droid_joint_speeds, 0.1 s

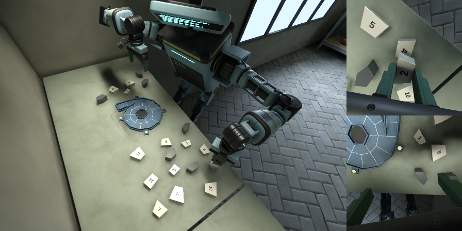R joints 137 40 -80 123 -65 100 -94, 371 -146 230, 1 0 -100, 0 -100 0, 110. L joints 125 77 -94 99 92 -92 30, 468 482 90, 2 0 -100, -14 99 -1, 28. Torso joints 392. Base. Camera 859 489 768, -51 -37 -78, -66 75 8

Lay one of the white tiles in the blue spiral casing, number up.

[-0.02, 0.01, -0.01, 0.01, -0.02, -0.01, 0.00, 0.00, -0.18, -0.43, 0.18, 0.42, 0.01, 0.04, 1.04, 1.00, 0.008, 0.000, 0.000, 0.00]
